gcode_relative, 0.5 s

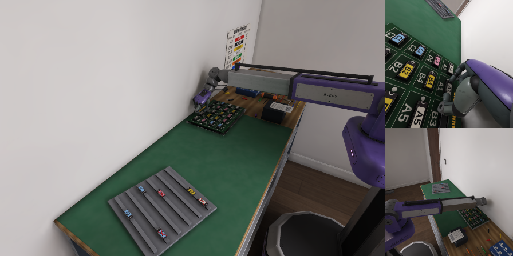R 810 -151 21, 4 1 -100, 40 92 2, 12, tips 17 25 105, 17 70 106, 7 33 70, -8 29 64, -17 31 57. Base. Camera 462 892 654, 30 -78 -55, -93 -37 2

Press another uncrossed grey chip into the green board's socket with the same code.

G91 G1 X-0.8 Y0.7 Z-1.4 A-0.3 B0.0 C-0.2 S0.0
M100 (thumb) 1.7 -1.1 0.0
